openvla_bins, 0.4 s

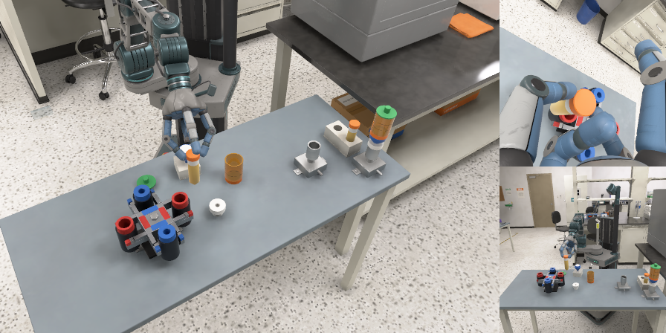R -145 -37 1105, 20 98 -2, -96 18 -23, 30, tips 0 -24 158, 93 0 158, 0 25 157, 23 0 99. Base. Camera 1055, 4 -69 -73

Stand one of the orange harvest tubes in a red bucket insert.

101 149 118 128 133 132 24 128 128 128 128 128 128 128 128 128 128 128 128 128 128 128
